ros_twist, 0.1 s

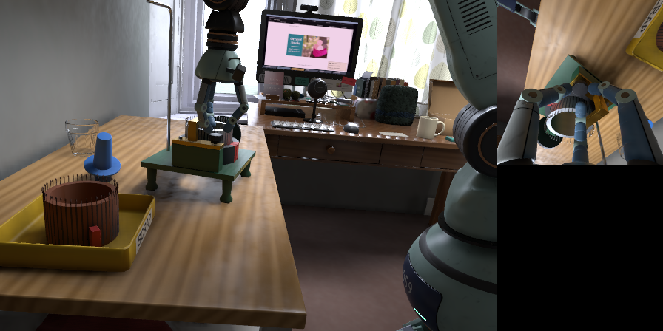R 440 -148 165, 1 -2 -100, 100 -6 2, 29, tips 0 -23 146, 20 11 146, -19 12 146. Base. Camera 386 611 320, -2 -95 -30, -100 0 8

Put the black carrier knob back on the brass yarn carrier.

twist: {linear: {x: 0.002, y: -0.003, z: 0.004}, angular: {x: 0.05, y: 0.05, z: 2.07}}
gripper: {position: 0.029}
thumb: {thumb_x: 0.000, thumb_y: 0.014, thumb_z: 0.008}
index: {index_x: -0.017, index_y: -0.013, index_z: 0.009}
middle: {middle_x: 0.016, middle_y: -0.008, middle_z: 0.011}
cmd_vel: {linear: {x: 0.000, y: 0.000}, angular: {z: 0.00}}
